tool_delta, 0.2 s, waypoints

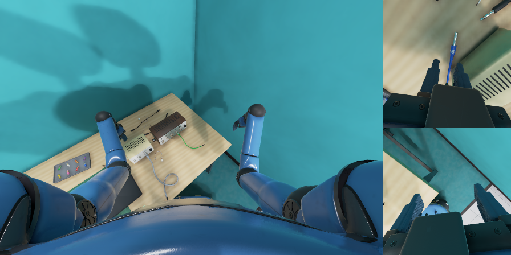R 329 691 463, 5 97 22, 100 -6 2, 94. L -466 758 423, 0 100 0, 95 0 -30, 29. Base. Camera 852, 0 83 56, 100 0 0

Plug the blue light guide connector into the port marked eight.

R500501500 L501502511500500499493 B500500500
